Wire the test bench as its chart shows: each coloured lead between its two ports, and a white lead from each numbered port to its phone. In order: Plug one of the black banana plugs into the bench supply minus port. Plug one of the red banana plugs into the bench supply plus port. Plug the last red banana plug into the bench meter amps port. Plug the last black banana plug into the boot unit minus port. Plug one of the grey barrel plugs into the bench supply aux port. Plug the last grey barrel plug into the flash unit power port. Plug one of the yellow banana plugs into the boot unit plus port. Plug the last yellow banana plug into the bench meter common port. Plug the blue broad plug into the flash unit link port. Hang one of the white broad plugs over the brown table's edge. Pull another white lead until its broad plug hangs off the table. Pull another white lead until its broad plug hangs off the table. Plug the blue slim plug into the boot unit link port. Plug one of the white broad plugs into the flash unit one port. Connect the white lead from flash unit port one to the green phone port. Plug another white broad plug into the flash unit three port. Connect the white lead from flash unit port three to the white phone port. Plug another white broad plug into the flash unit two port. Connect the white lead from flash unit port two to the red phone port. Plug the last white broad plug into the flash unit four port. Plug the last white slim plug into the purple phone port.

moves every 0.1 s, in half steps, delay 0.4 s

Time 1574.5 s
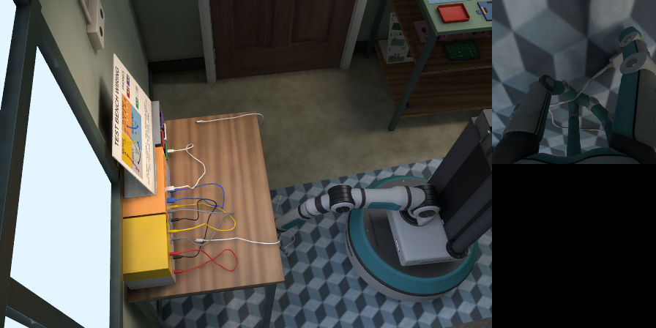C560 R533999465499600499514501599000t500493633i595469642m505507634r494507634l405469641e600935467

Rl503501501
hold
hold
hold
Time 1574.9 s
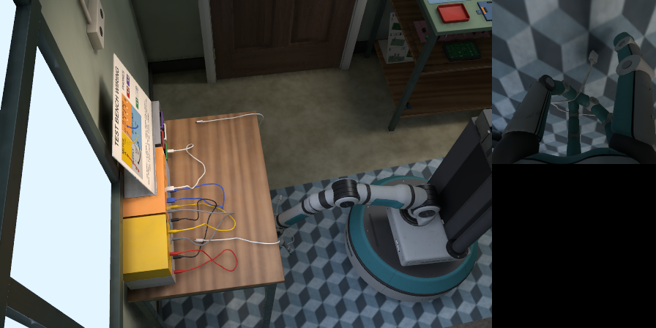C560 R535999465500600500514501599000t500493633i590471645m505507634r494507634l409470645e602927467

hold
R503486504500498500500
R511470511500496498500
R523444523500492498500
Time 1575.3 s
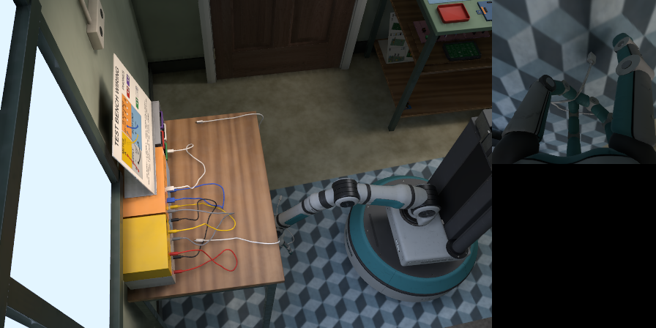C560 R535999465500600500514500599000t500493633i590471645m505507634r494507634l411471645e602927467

R534422532500488500500
R541406539500484502500
R545398544500482502500
R545392544502482502500
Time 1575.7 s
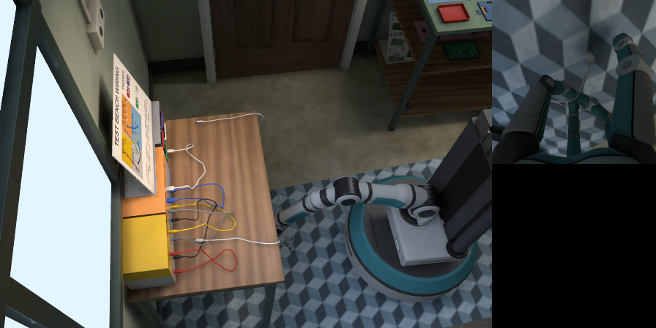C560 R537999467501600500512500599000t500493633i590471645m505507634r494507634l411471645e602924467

R543390540502482502500
R542390535501480504500
R537386529501480504500
R534382522503478506500
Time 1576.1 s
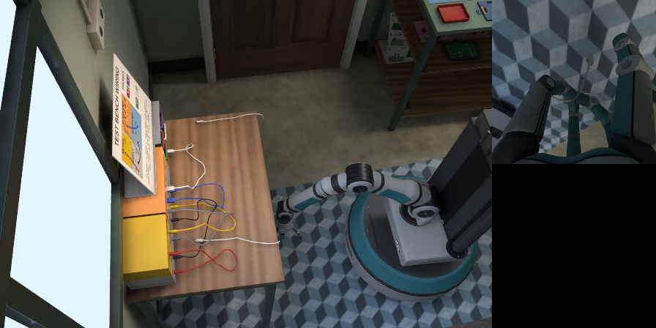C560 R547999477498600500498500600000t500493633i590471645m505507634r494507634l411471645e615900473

R530380518503476508500
R525380511503476508500
R521378507505476509500
R520378502505476511500
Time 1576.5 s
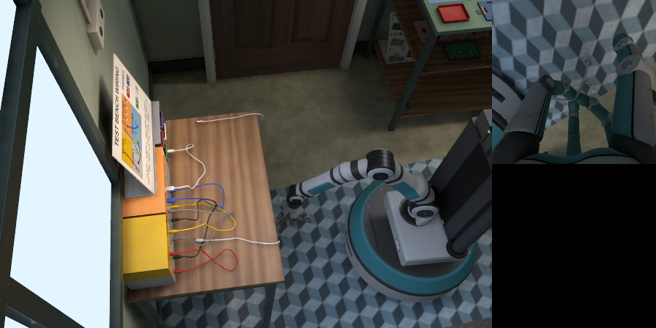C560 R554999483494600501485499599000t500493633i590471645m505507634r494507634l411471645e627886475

R518378502505474511500
R518378502506474513500
R520380502508476513500
R518388502508478513500
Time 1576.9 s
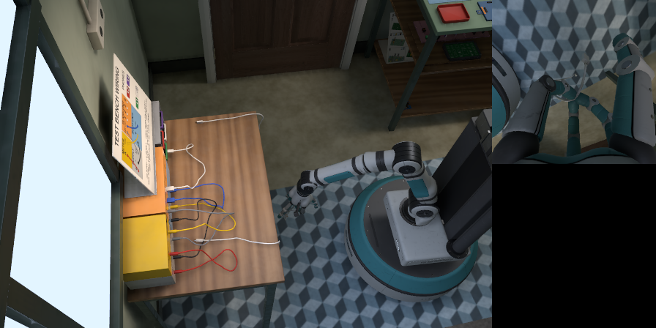C560 R559992485486599502467494594000t500493633i590471645m505507634r494507634l411471645e647872474

R514402502507480511500
R510430501505486509500
R506456501503492504500
R504480500502496502500
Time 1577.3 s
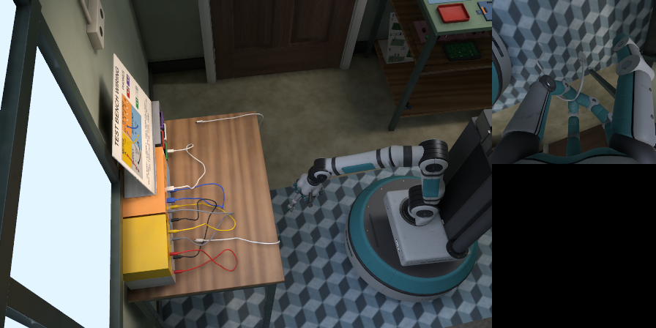C560 R563966486475597503451485586000t500493633i590471645m505507634r494507634l411471645e668864471

hold
hold
hold
hold
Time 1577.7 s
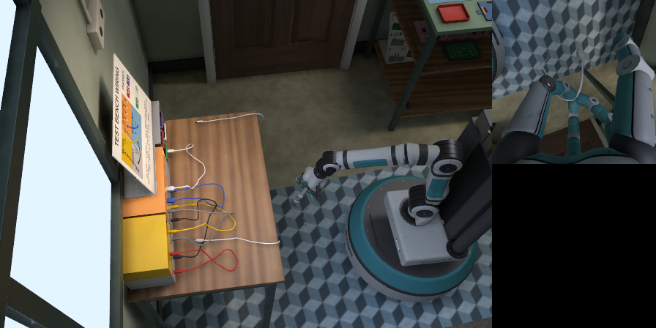C560 R565952486469595504444479580000t500493633i590471645m505507634r494507634l411471645e680863469

hold
hold
R502494500
R502490500e500492500
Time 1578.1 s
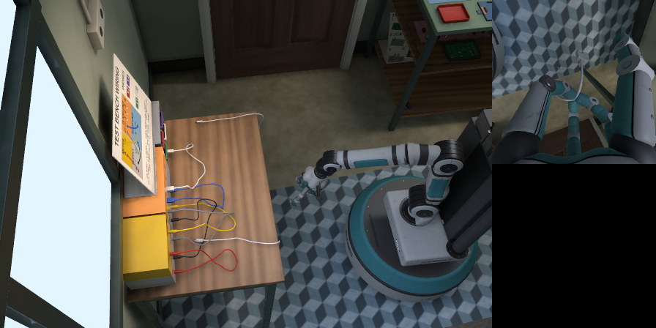C560 R565953486469595504444478580000t500493633i590471645m505507634r494507634l411471645e680863469

R500482502e498484500
R500478502e498476500
R500472500e500470500
R502464500e500464500
